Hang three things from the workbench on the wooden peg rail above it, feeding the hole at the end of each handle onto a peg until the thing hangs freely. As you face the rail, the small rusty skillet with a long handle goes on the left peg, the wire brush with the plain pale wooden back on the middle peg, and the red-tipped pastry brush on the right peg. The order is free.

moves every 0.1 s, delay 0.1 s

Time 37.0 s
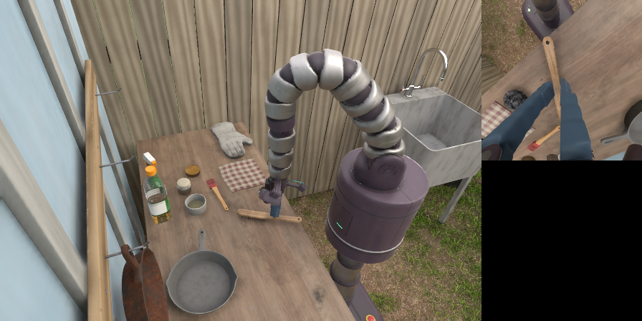C541 R533757464500600500483500402028e529619463

R501499500500500500500
hold
hold
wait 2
R501507501
R502516502500501500500
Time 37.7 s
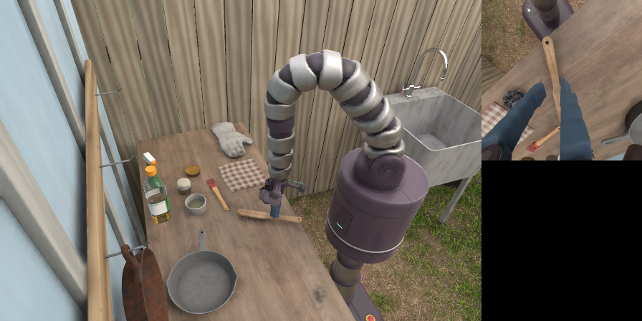C541 R533757464500600500483500402039e528620462

R501520501
R501519501
R501514501
R502508500
R502504499
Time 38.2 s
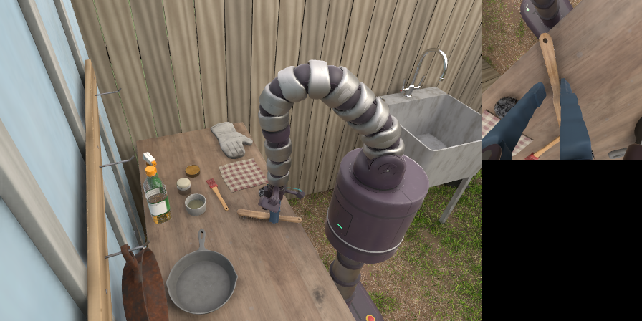C541 R533767465500600500482500402039e524631462

hold
hold
R501499500501500500461
hold
hold
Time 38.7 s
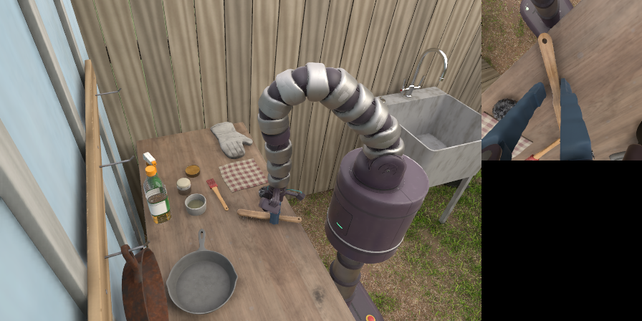C541 R534769465500600500482500402039e523632461

R501498500
hold
hold
R501497500
R501491499
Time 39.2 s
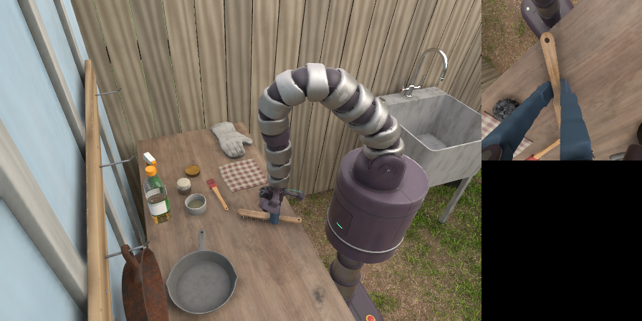C541 R534769465500600500482500402020e523632461

R501484499
R501478499
R501475500
R501478500
R501484499
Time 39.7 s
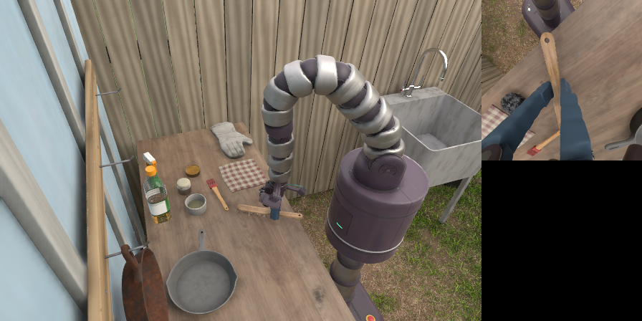C541 R534760465500600501482501402020e527623461

R500490499
hold
hold
R501489500499501500500
R501478500499504499500
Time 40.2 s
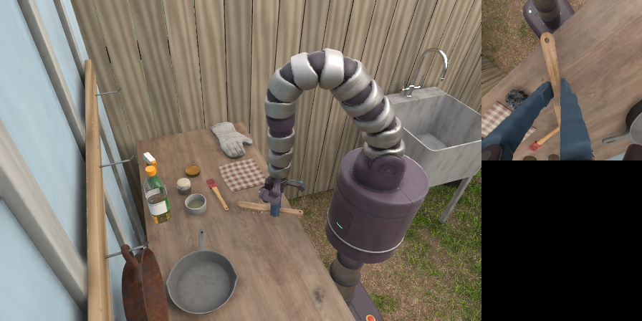C541 R534756465501600501482501402020e529619463

R501471499499508497500
R499468497499512496500
R497465496498515495500
R497465496497517494500
R496464495497518494500
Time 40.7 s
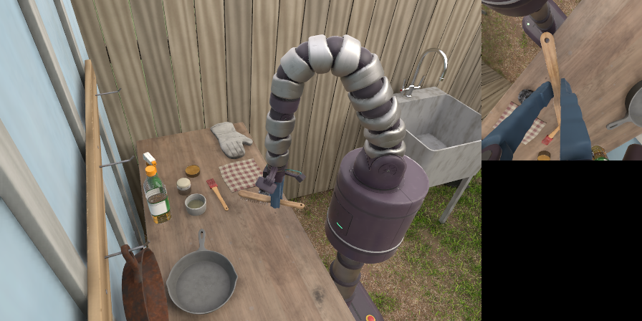C541 R533739464506600497461500408020e538601471

R497464493496518494500
R495465493496518495500
R493466493496518495500
R493466491495518495500
R491465490495518495500
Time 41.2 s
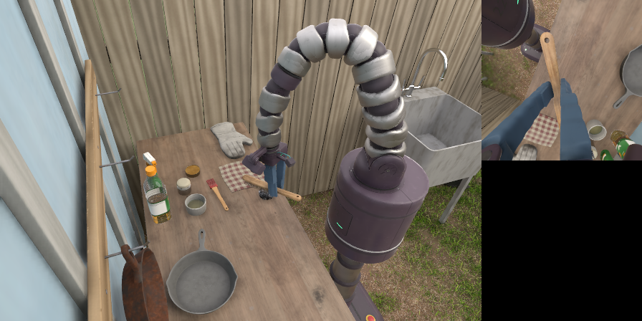C541 R530722461513598488435499424020e544591477

R491466490495518496500
R490467489494518497500
R488467488494518497500
R486467488494518497500
R486468487494518497500
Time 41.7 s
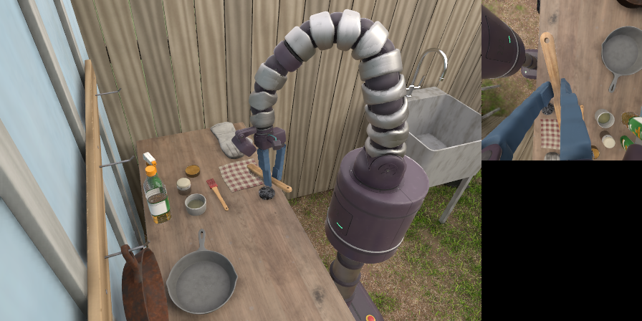C541 R524704455513596474413498451020e550582481

R484469488494518498500
R484469487493518499500
R484469486493519499500
R483470486493519499500
R481471486493518500500
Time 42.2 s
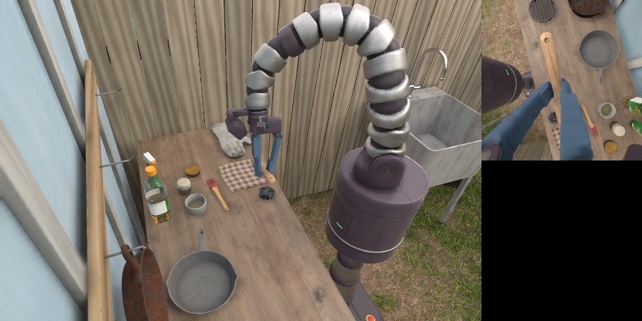C541 R516687449505592460401498483020e555576484

R480472486494517501500
R479471486494518501500
R479472485493518501500e511490495
R478474485493518502500e510492494
R477475486494518502500e510493494
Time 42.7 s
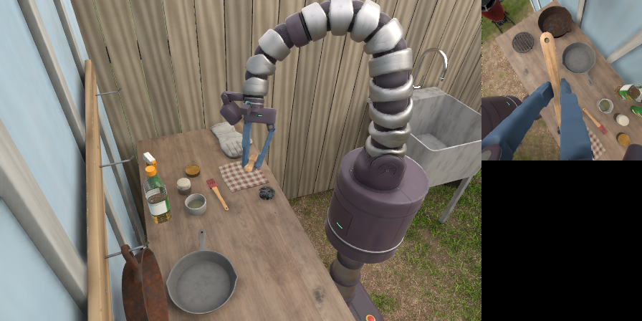C541 R504672441489586451402498518020e560570483

R476475486494518503500
R475476485494518503500
R475477485495518503500
R473478486495518504500
R473479486495519505500
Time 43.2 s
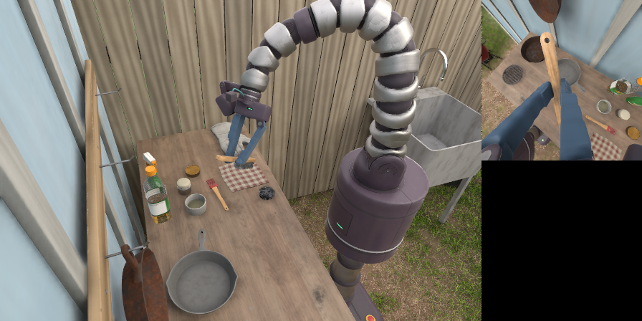C541 R488659432467579449415498553020e565566475

R472480487496519505500
R472482486496519505500
R471484487496518505500
R471485488497518506500
R471487488497518506500
